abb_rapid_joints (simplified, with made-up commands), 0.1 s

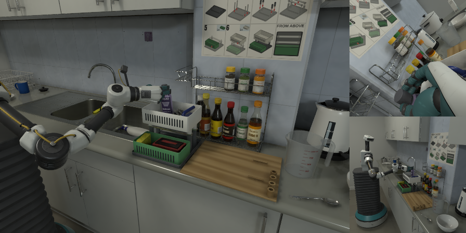R joints 13 53 101 -11 -45 148, 579 -541 1115, 99 9 -12, 10 -100 0, 19, tips 11 30 124, 22 63 126, 6 64 125, -10 43 56, -22 42 51. Torso joints 309. Base. Camera -201 -1124 1376, 77 52 -38, 55 -83 -1
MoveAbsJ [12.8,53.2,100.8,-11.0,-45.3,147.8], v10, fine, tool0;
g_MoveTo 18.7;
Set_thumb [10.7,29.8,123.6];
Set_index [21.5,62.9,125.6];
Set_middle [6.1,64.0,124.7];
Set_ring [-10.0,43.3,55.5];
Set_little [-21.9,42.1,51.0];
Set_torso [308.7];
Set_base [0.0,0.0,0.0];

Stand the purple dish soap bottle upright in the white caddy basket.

MoveAbsJ [12.5,52.3,100.0,-12.0,-44.3,148.0], v60, fine, tool0;
g_MoveTo 3.7;
Set_thumb [18.8,66.8,106.7];
Set_index [20.8,41.3,116.5];
Set_middle [5.8,46.5,116.8];
Set_ring [-10.2,43.6,55.3];
Set_little [-21.5,42.1,51.0];
Set_base [-0.1,-0.1,0.0];
